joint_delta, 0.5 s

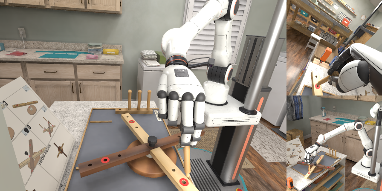R joints -39 19 97 54 42 -94, 488 548 188, 1 30 -95, 21 93 29, 2, tips 21 55 176, 33 76 177, 8 80 177, -15 61 79, -31 60 72. Torso joints 483. Camera 672 879 448, -17 -91 -39, -98 16 6

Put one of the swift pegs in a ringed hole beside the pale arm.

R497484561649451350498t505530488i496484493m499485492r500500500l501500500
